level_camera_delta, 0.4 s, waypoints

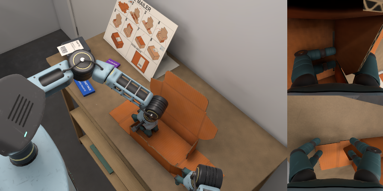R 159 986 383, -9 97 24, -69 -23 69, 69, tips 19 -43 129, 19 43 130, -19 43 129, -19 -43 130. L -9 1025 673, -24 94 25, -64 -35 68, 0, tips 19 8 108, 19 -5 105, -19 -4 105, -19 9 109. Base. Camera 1018, 0 77 64, 100 0 0

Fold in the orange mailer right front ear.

R509505572492501492500t500500500i500500500m500501500r500500500 L500509500501500501500t500495497i500503500m500502501r500494497 B500500500
